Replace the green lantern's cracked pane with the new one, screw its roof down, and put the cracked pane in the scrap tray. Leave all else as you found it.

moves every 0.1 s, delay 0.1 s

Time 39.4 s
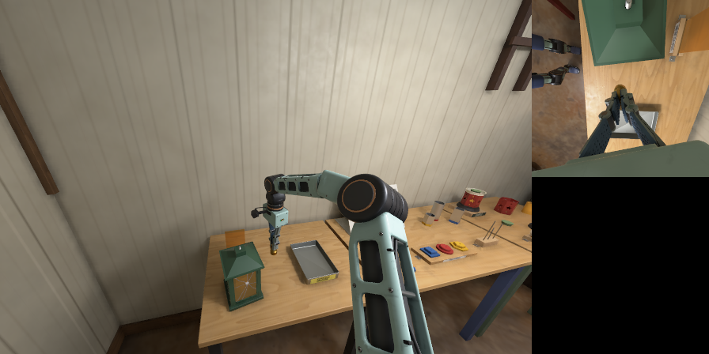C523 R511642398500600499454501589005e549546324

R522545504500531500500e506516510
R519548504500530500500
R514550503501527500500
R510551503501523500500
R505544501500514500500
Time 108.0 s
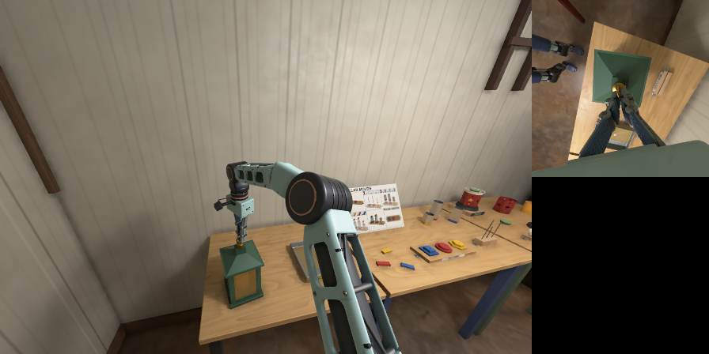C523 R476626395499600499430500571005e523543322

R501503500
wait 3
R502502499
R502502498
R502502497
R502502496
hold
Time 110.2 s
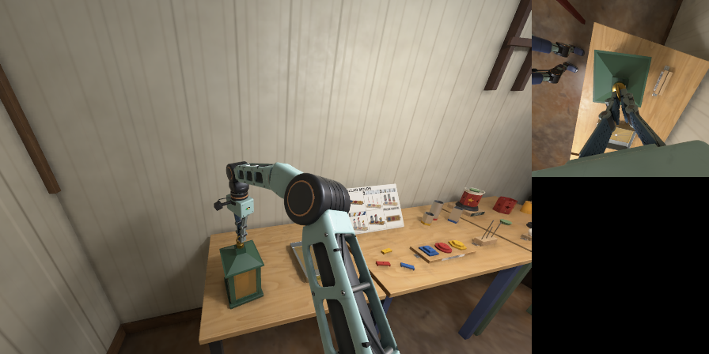C523 R476626395500600499431501572005e523543323

R500503503
R501502504
R501502503
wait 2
R501501502
R501499501
hold
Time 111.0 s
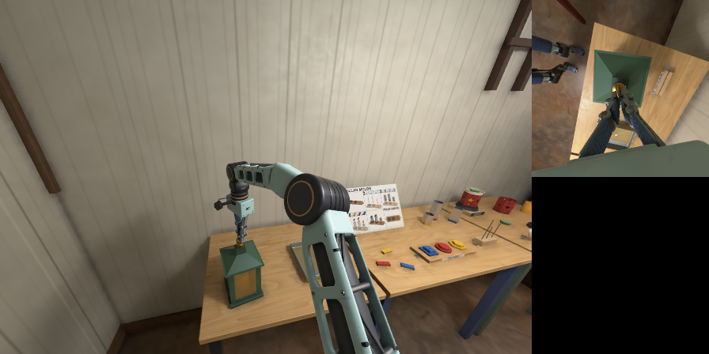C523 R476626395500600498431501572005e523544324

R501500500
R501501500
R501502500
R501503500500499500500
hold
R501503499
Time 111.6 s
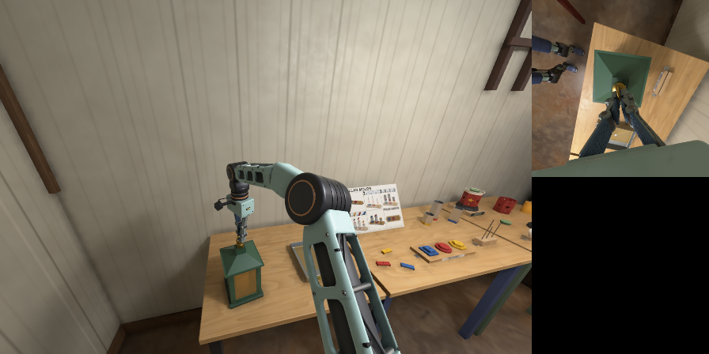C523 R476626395499600499430500572005e523543323

R500503498500500499500
hold
R500502498
R499502497
R498502496
R497502495
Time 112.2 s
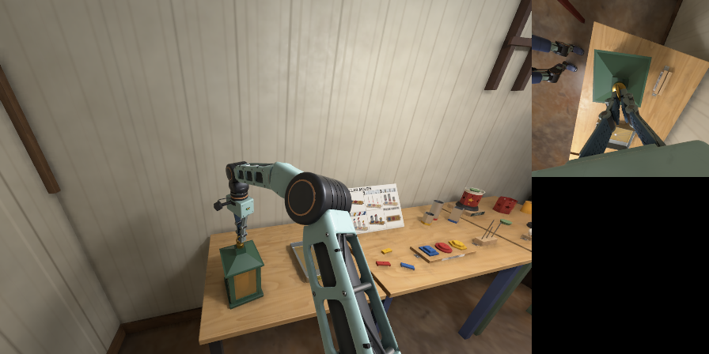C523 R476626395500600499430500572005e523543322

R496503495
R495502495
R496501497
R496499498
R497499499
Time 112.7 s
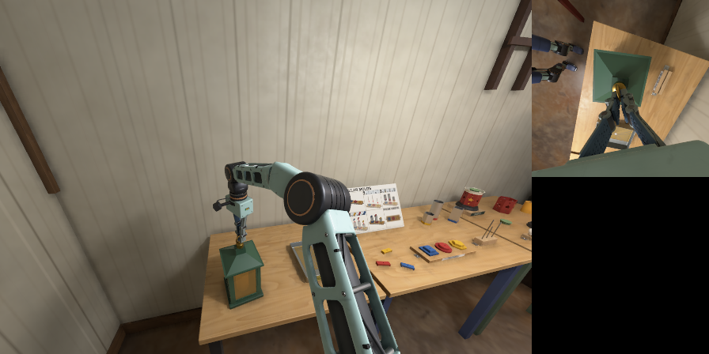C523 R476626395501600500430501572005e522543322

R497500500
R497501500500500501500
R497502500
R497503500
R498503500
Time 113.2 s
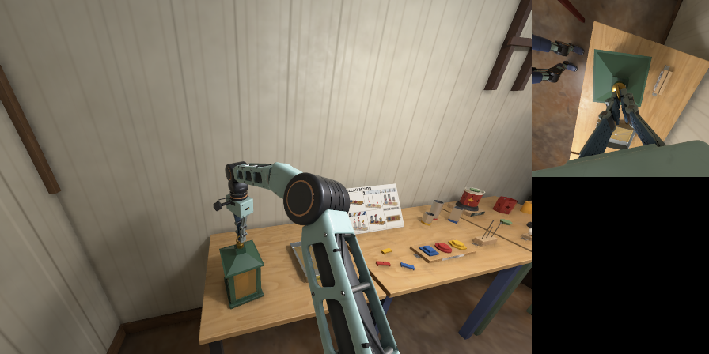C523 R476626395500600499430501572005e522543323

hold
R499503499
hold
R499502499
R498502500
hold
R497502500
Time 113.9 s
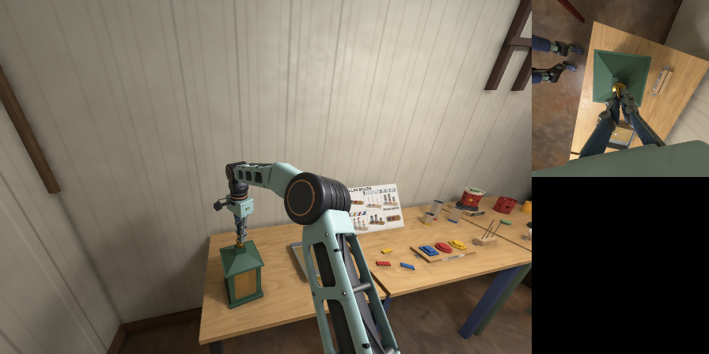C523 R476626395500600499430501572005e523543323

R496503501
R496502502
R495502503
R494503503
R495502503
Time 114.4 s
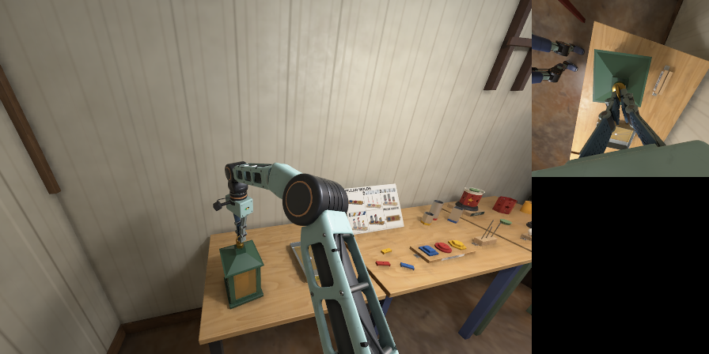C523 R475626396501600499430501572005e522544324

R496501502500499501500
R497499501
R499499500500499501500
R499500499
R499501500
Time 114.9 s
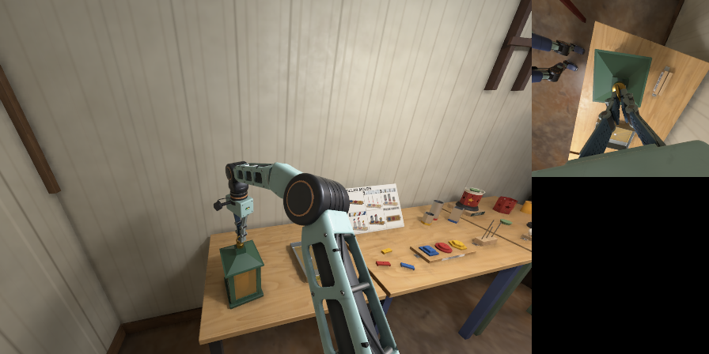C523 R476626395500600499429501571005e522544323

R499502500500499500500
R499503500
hold
R500503500
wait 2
R501502499
R500502500
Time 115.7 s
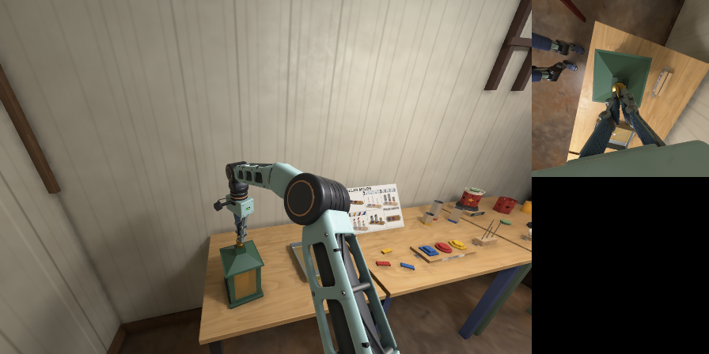C523 R476626395500600499429501570005e523543323

R500502502
R501503502
hold
R502502503
R502502504
R503502505
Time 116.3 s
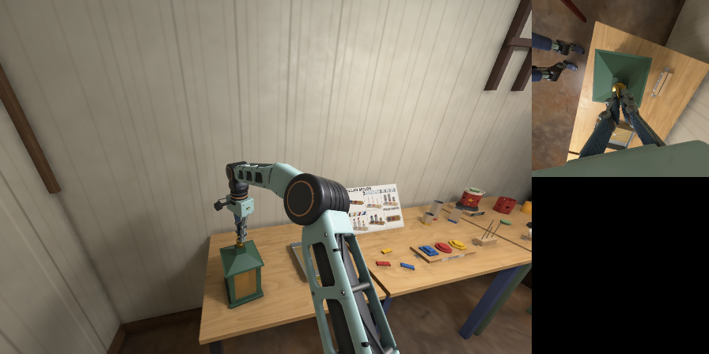C523 R476626396500600499429501570005e523544324

R504502506
hold
R504502505
R504503503
R503502502
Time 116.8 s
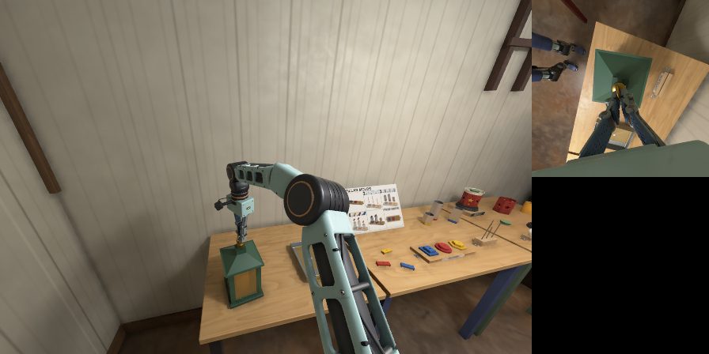C523 R476626396500600498428501570005e523544324

R503502501
R502502500
R502502499
R501502499
hold
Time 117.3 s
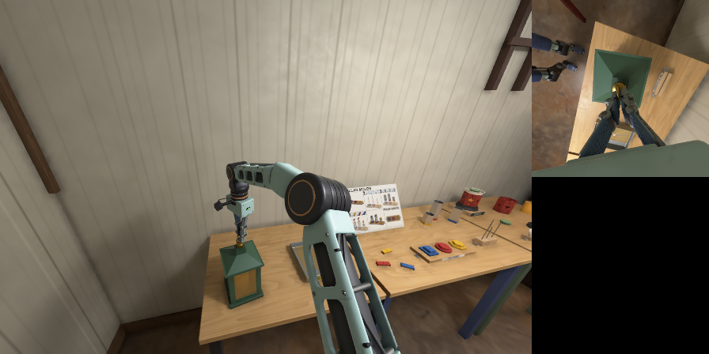C523 R476626395500600499429501570005e523543323

R500503499
hold
R501503499
R502502499
hold
R503503499
R504503499
R505503498
R506502498
R507502497
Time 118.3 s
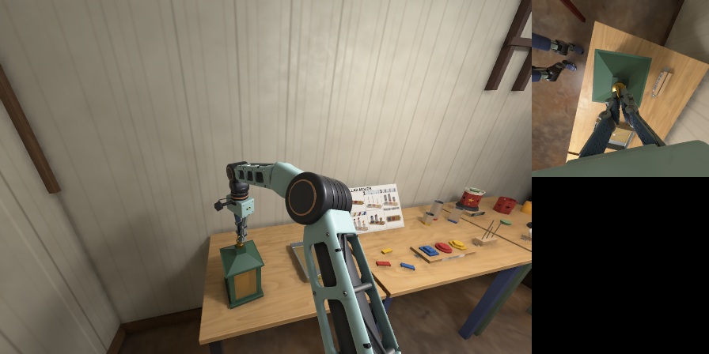C523 R476626395500600499429500570005e524543322

R507503498
hold
hold
R501499500500500500500
hold
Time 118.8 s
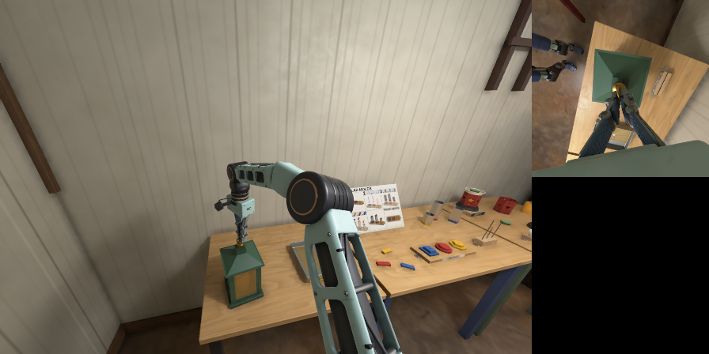C523 R476626395499600500429500570005e524542322

hold
hold
R500499500
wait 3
R500500499500500500540
R500500499500500500540
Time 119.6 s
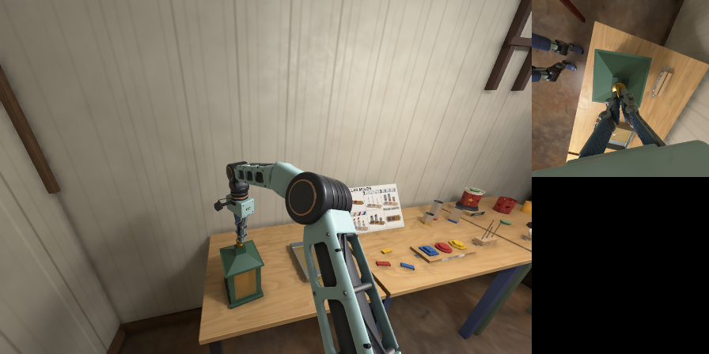C523 R476626395500600499429500570005e523543322

R500500500500500500540
R500500501500500500531
hold
hold
R500500499
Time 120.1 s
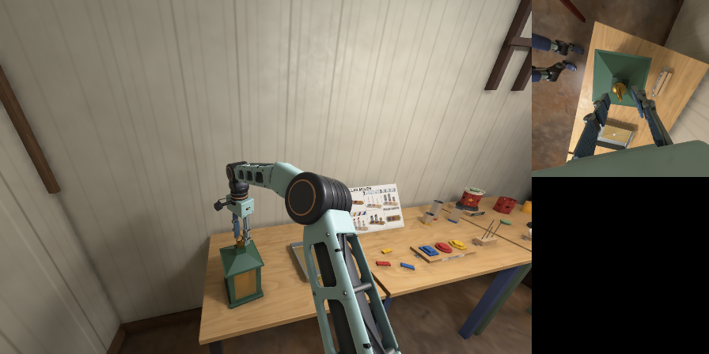C523 R476626395500600499429500570048e523543323

R501500496500501500500
R501500494500501499500
R500500494500501499500
R498499497
hold
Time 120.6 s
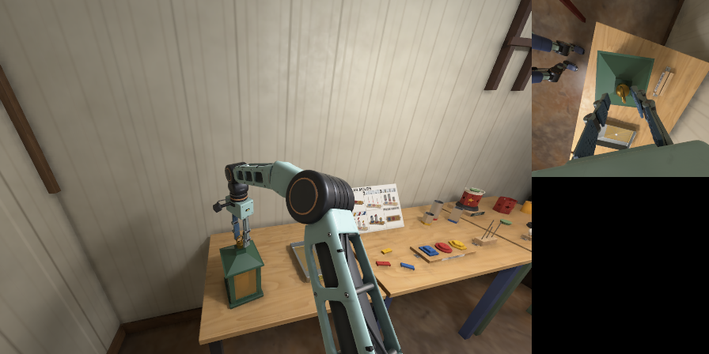C523 R476626393500600500430501571048e523541321

hold
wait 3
R500501499
hold
hold
R500499500500501500500
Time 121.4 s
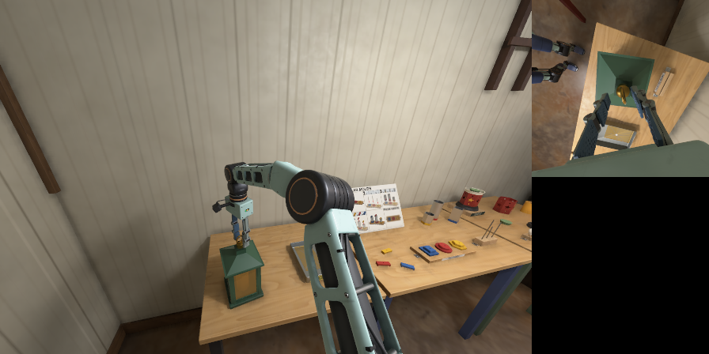C523 R476626393501600499430501571048e523541321

R498499500500502500500
R495498501500502500500
hold
R499500500500501500500
R500500500
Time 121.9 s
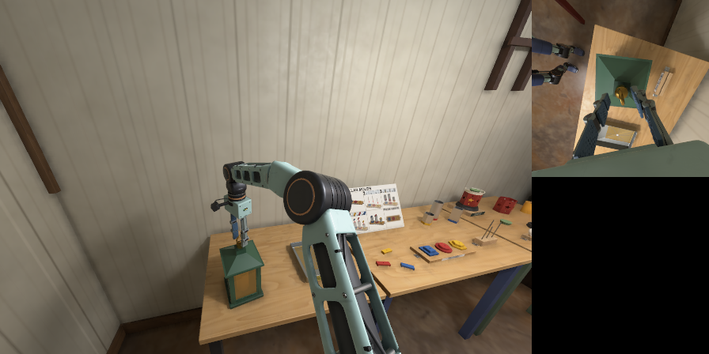C523 R474626393501600499431501573048e522542321

R500499500500500500460
R500500500500500500460
R500500500500500500460
R500500500500500500464
hold
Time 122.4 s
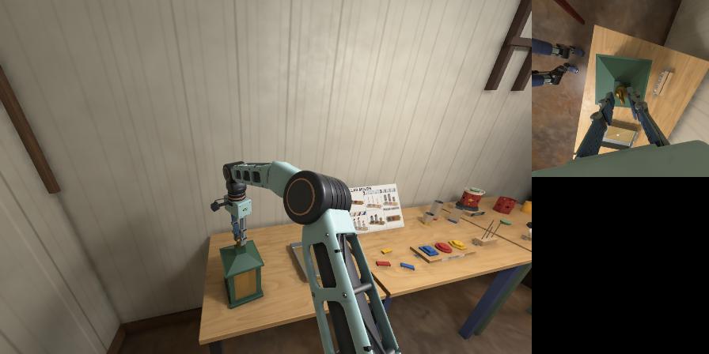C523 R474626393501600499432501573022e522541321

hold
hold
hold
hold
hold
R501500499500521500500
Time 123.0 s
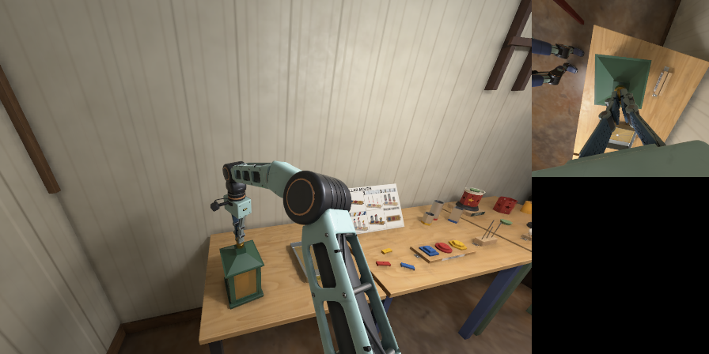C523 R474626393500600500432500573005e522542321

R501500499500543500500
R501500499500551500500
R501500498499551500500
R501500498499552500500
R501500498499551500500
